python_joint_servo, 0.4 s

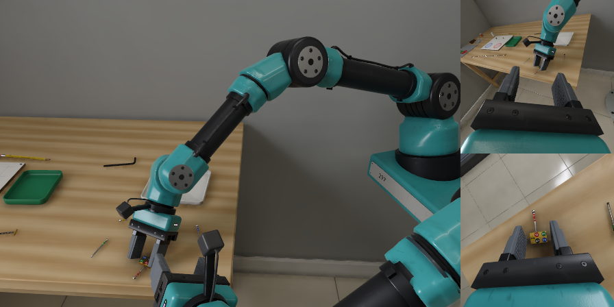R joints -11 69 59 11 24 132, 862 -22 23, 44 46 -77, 72 -70 0, 44. L joints 14 60 64 -119 -78 -150, 817 199 199, 11 -98 -19, -91 -2 -42, 60. Camera 866 622 664, -25 -81 -52, -95 30 -1
right.servo_j([-0.197, 1.196, 1.037, 0.192, 0.424, 2.301])
right.gripper.move(0.044)
left.servo_j([0.238, 1.039, 1.113, -2.083, -1.364, -2.616])
left.gripper.move(0.060)

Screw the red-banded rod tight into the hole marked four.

right.servo_j([-0.214, 1.087, 1.132, 0.185, 0.426, 2.310])
right.gripper.move(0.060)
